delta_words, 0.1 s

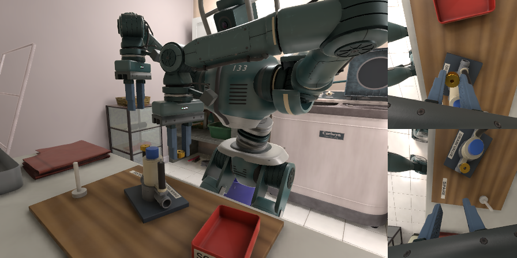R -166 72 607, -1 100 0, -30 -1 -95, 37. L -34 165 469, 0 100 0, -81 0 -59, 23. Base. Camera 1125, 0 23 97, 100 0 0

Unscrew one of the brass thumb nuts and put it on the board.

R right 15 down 30 near 26 cw 7 close 5 L right 31 down 27 away 5 cw 8 close 23 B500500500
